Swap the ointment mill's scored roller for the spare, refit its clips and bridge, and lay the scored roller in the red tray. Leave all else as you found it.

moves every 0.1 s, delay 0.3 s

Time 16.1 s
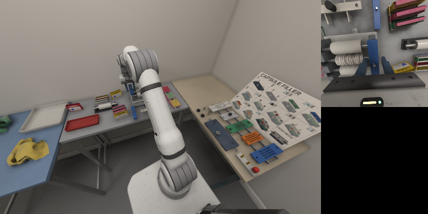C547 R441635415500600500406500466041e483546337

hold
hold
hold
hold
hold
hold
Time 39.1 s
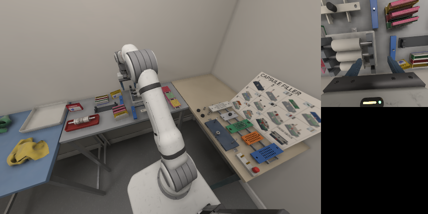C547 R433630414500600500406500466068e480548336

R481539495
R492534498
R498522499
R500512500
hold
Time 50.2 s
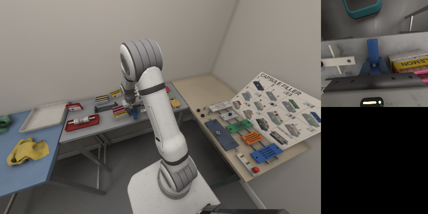C547 R450660378500600500406500466024e486535322

R500494499
R500485499
R500471500
R500458500
R501448501
R502442503
R507443510
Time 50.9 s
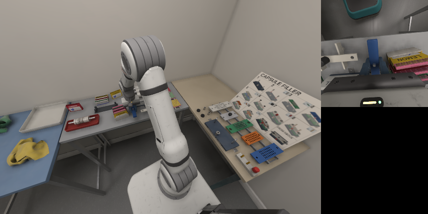C547 R450650378500600500406500466024e489532317

R512449519
R520464533
R525479544
R529492550
R530498552
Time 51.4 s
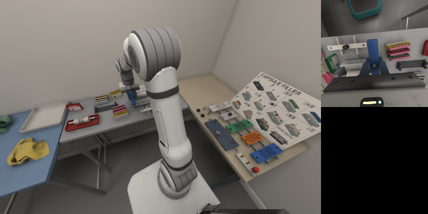C547 R454624386500600500406500466024e496527312

R530500552
R530501552
R530501551
R529502548
R522508538
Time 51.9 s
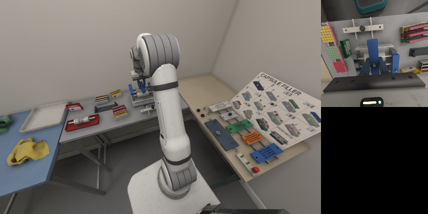C547 R468622411500600499406500466024e498535328

R515514526
R507513513
R503508505
R500504500
hold
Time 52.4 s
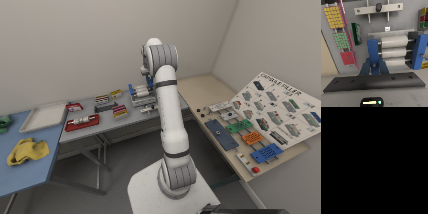C547 R478627428500600500406500466024e500544341

hold
hold
R500504500
R500508500
R500511500
R500510499
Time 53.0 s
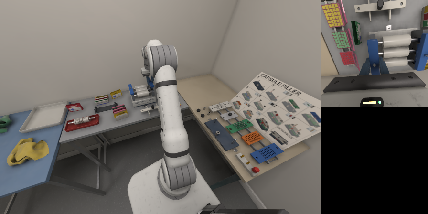C547 R478628428500600500406500466024e500544341

R500509499
R500507500
R501505500
R502502501
R503503501
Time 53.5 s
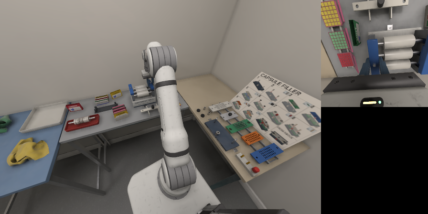C547 R478633428500600500406500466024e500545342

R503503501
R501503500
R500504500
R500507500
R499511499
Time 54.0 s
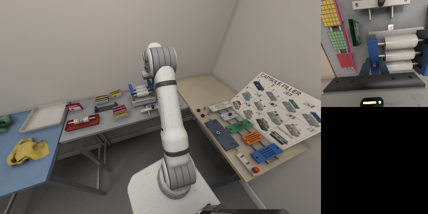C547 R479634429500600500406500466024e500546343

R499515499
R499518499
hold
hold
R500512499
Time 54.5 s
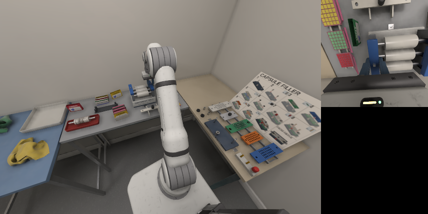C547 R478635429500600501406500466024e499546344

R500507499
R500502499
R500497499
R500496499
hold
hold
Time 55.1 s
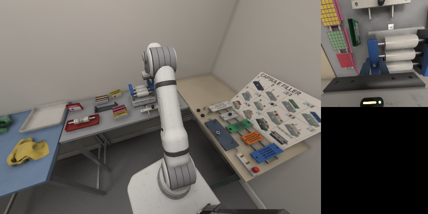C547 R478635429500600501406500466024e500545342

R500496499499500500517
hold
hold
R500497499
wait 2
R500497499
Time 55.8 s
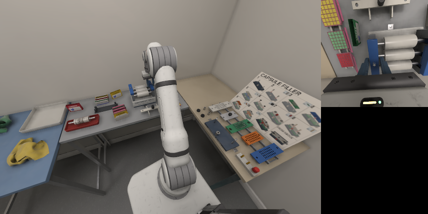C547 R478633429500600501406500466040e500545342

R500492499
R500484500
R500476500
R501475494
R503481484
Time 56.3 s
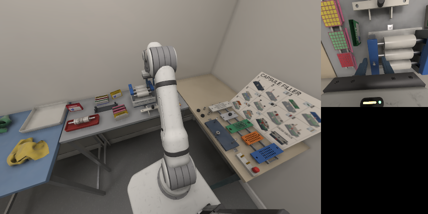C547 R478632428500600500406500466041e500545342

R504490470
R505496458
R506499449
R508499444
R508503444
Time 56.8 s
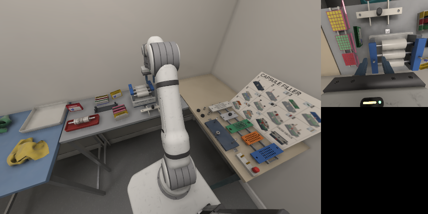C547 R479623421500600500406500466041e502537331

R507509446
R506520455
R504533467
R502538481
R501535492
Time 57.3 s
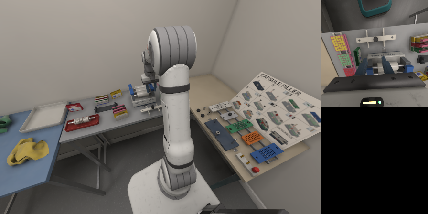C547 R483625394500600501406500466041e506526311

R501525498
R500514500
R500507500
hold
hold
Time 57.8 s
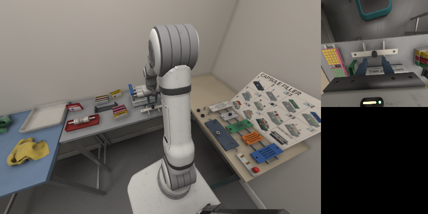C547 R484641386500600500406500466041e505527314

R500499500
hold
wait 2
R500505500
R500511500
R500521500
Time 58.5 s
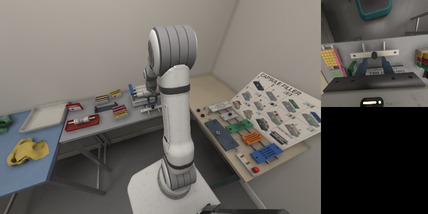C547 R484642386500600500406500466041e505527314

R500526500
R500524500
R500516500
R500507500
R500502500
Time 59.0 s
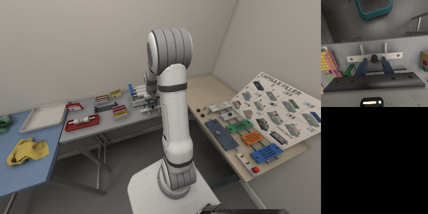C547 R484651386500600500406500466041e504530320

hold
R500500500500500500460
hold
hold
hold
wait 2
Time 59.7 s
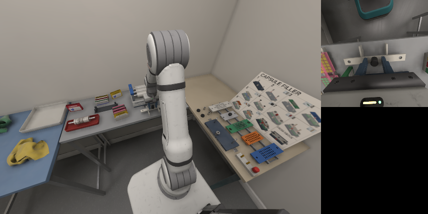C547 R484653386500600500406500466032e503530321

hold
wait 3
R500493500
R500485500
R500469500
R500456499
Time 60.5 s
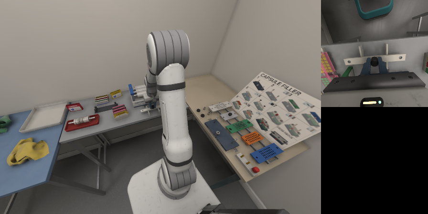C547 R484653386500600500406500466021e503530321

R499445500
R498442503
R492444512
R485450521
R476466534
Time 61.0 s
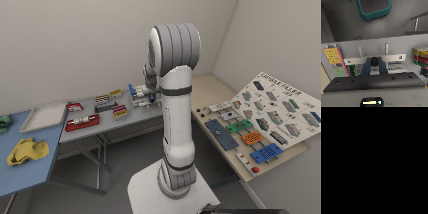C547 R484631387500600500406500466021e506525309

R471482544
R467495550
R466499551
R468502547
R472505541
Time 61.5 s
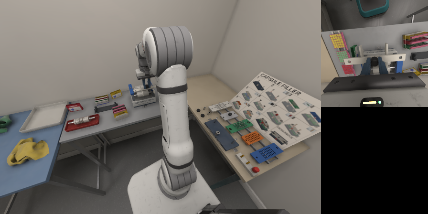C547 R472616404500600499406500466021e501530320

R481512528
R490517515
R497515504
R500510500
hold
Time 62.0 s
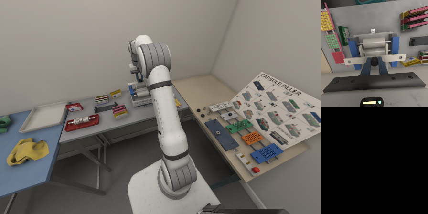C547 R460620421500600500406500466021e493542336

R500501500
hold
hold
hold
R501502500
R501505500
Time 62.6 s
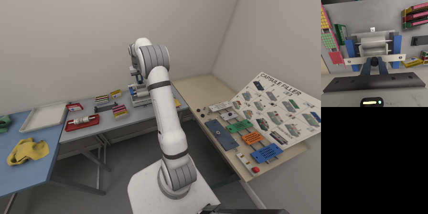C547 R460623422500600500406500466021e493543337

R500507500
R500507499
R500507499
R500506499
R500506500
R500505500
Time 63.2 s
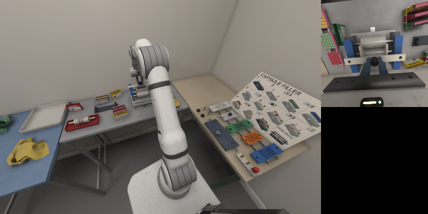C547 R460626422500600500406500466021e493543337

R500503500
hold
hold
R500500500500500500521
hold
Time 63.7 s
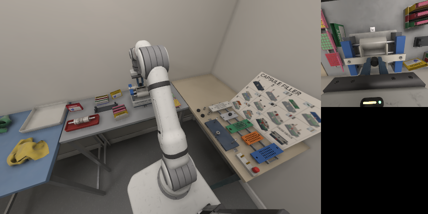C547 R460628422500600500406500466021e492544338

hold
hold
hold
hold
R501497500
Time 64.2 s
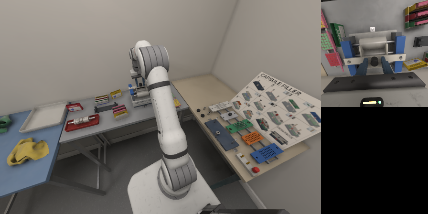C547 R460628422500600500406500466042e492544338

R501491500
R501478499
R500465498
R503455491
R506451482
R508455477
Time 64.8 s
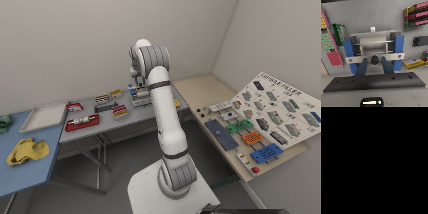C547 R460622421500600500406500466042e493542336

R508464477
R506478483
R504487490
R502494495
hold
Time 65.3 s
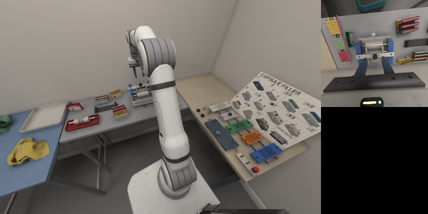C547 R463602413500600500406500466042e497534325

hold
hold
hold
hold
hold
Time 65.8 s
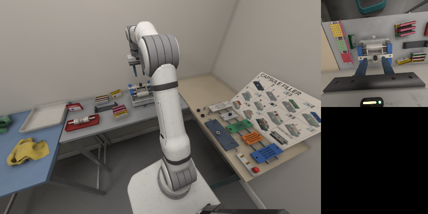C547 R464599411500600500406500466042e498533324

hold
hold
hold
hold
hold
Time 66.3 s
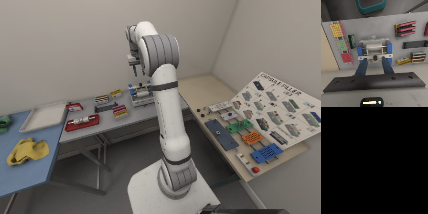C547 R464599411500600500406500466042e498533324

done
